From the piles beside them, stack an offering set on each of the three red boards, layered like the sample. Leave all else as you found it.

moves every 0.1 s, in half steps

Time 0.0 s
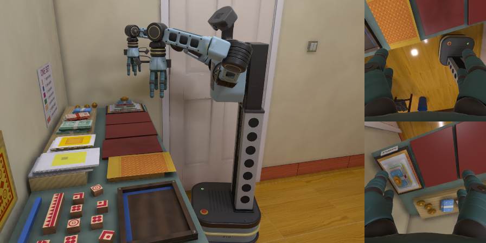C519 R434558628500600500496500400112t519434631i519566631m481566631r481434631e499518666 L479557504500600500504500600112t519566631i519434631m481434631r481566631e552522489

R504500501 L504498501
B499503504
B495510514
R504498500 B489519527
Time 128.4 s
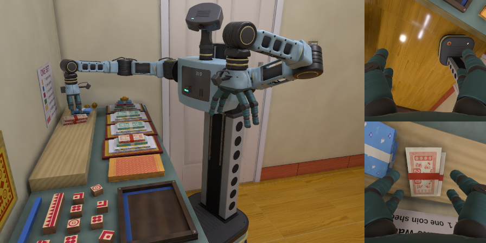C519 R364599574501600500548500412078t519453631i519547631m481547631r481453631e423551622 L539557428500600500436500577112t519566631i519434631m481434631r481566631e603523464

hold
R502500501
hold
hold
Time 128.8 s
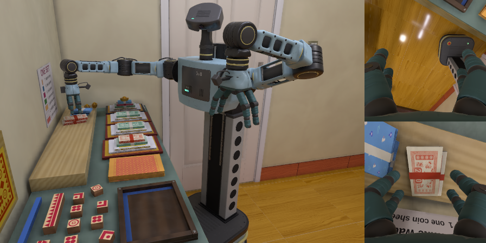C519 R364599574500600500548500412078t519453631i519547631m481547631r481453631e423551622 L539557428500600500436500577112t519566631i519434631m481434631r481566631e603523464

R503524503
R502546505
R502556505
R500550504
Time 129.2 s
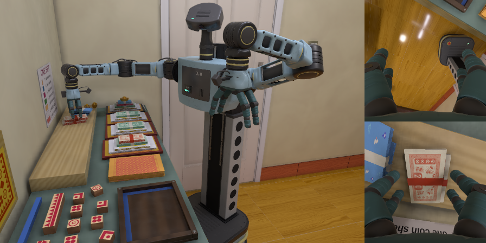C519 R364606574500600500548500412078t519453631i519547631m481547631r481453631e423553622 L539557428500600500436500577112t519566631i519434631m481434631r481566631e603523464

R501532503
hold
hold
hold
hold
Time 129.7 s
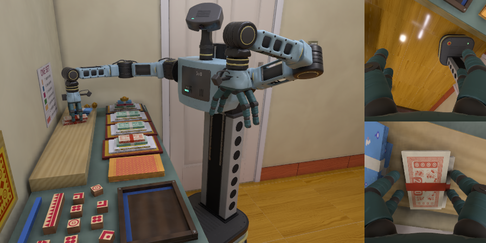C519 R364609574500600500548500412078t519453631i519547631m481547631r481453631e423555622 L539557428500600500436500577112t519566631i519434631m481434631r481566631e603523464

Rt500512500i500488500m500488500r500512500
R500498500t500504500i500495500m500495500r500506500
Rt500503500r500504500
Rt500505500i500495500m500495500r500505500
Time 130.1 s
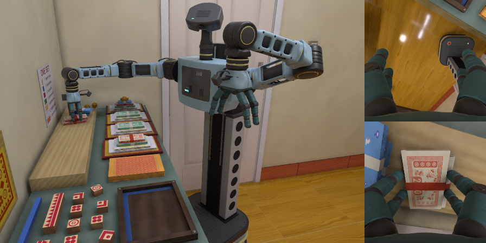C519 R363609574500600500548500412066t519458631i519541631m481541631r481460631e423555622 L539557428500600500436500577112t519566631i519434631m481434631r481566631e603523464

Rt500505500i500495500
R502494501t500505500
R502466501t500501500i500497500m500497500
R511438500t500505499i500492499m500492499r500509499
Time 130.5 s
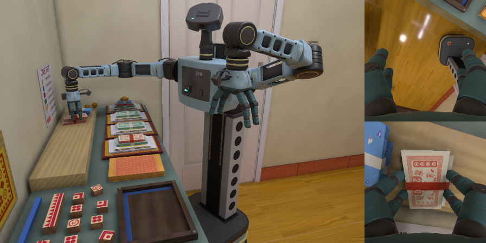C519 R363608574500600500548500412061t519462631i519539631m481539631r481461631e423554622 L539557428500600500436500577112t519566631i519434631m481434631r481566631e603523464

R546432497498504499500i500491499m500491499e510476534
R591446493500506500500r500509499
R627470490500510500500t500505500
R644486489500512500500
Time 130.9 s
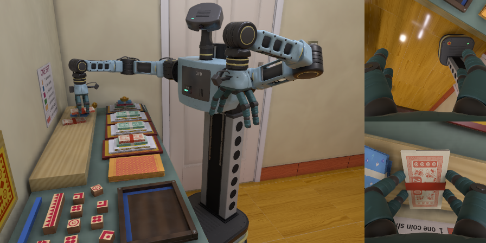C519 R377598573499600500544501410060t519462631i519538631m481538631r481462631e426551630 L539557428500600500436500577112t519566631i519434631m481434631r481566631e603523464

R651498489499514497500
R651500489499516497500
R653502488500516496500
R652502487500518496500
